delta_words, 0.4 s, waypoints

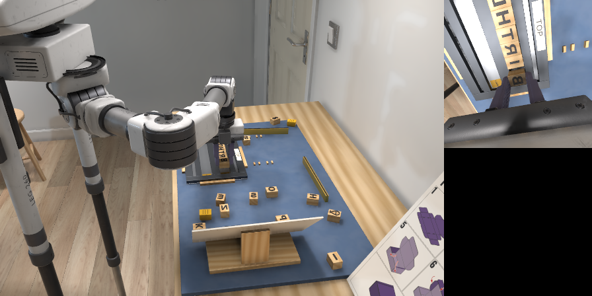R -10 621 999, 0 100 0, 99 0 12, 29. Base. Camera 677, -1 50 86, 100 3 0

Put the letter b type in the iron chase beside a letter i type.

R down 5 away 2 tipaway 0 close 6 B500500500
